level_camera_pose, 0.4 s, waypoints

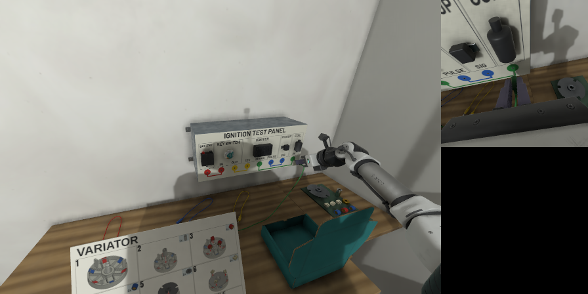R 374 346 601, -22 58 78, 96 -1 28, 12. Base. Camera 630, 0 41 91, 100 0 0
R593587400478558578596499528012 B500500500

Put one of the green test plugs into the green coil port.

R593587403478559578596500528000
